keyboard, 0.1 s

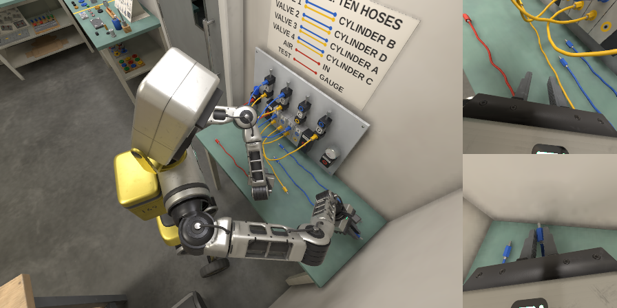R 450 927 193, 64 61 -47, -58 -2 -81, 14. L 97 917 482, 12 62 78, 99 0 -15, 33. Base. Camera 986, -4 84 53, 100 5 0

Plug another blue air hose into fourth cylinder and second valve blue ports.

R> a5 r1 s5 k1 q4 x14 L> d3 r1 s3 e1
